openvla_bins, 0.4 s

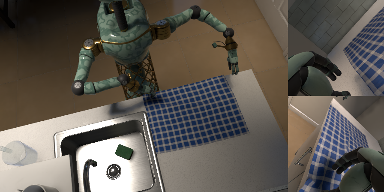R 15 -9 1340, 11 41 91, 98 11 -17, 44, tips 13 11 104, 18 68 106, 4 68 105. L 480 -138 1330, 19 71 68, -15 -66 73, 32, tips 12 -17 104, 18 -61 105, 3 -62 105. Camera 2182, -11 -41 -91

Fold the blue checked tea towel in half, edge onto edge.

129 133 125 129 132 138 133 128 130 128 128 126 128 128 126 128 129 134 125 132 126 126 101 128 128 128 128 128 128 128 128 128
